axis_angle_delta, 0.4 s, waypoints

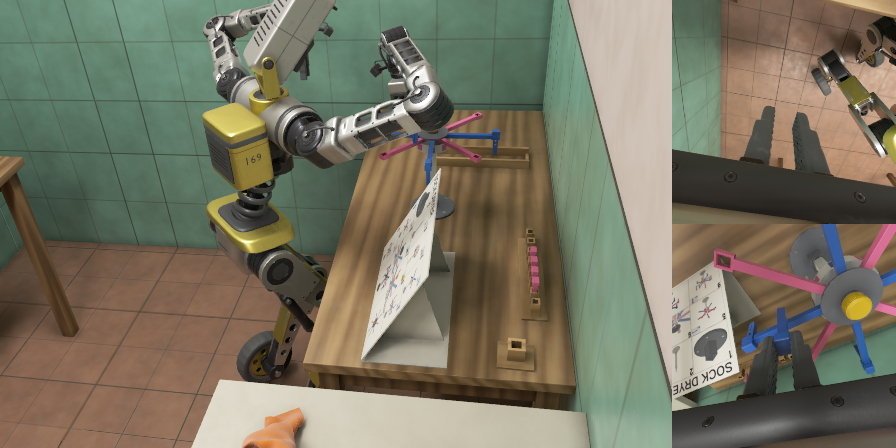R 340 -218 340, 12 -19 -98, 86 52 0, 15. L 304 276 317, 0 0 -100, -73 -69 0, 20. Base. Camera -673 -1497 1165, 41 71 -58, 83 -55 -8

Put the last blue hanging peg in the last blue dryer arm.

right position: -3.1 15.2 -1.0; rotation: 0.04 0.01 1.00 15.1; gripper: 0.0
left position: 0.0 0.0 0.0
base: 0.0 0.0 0.0
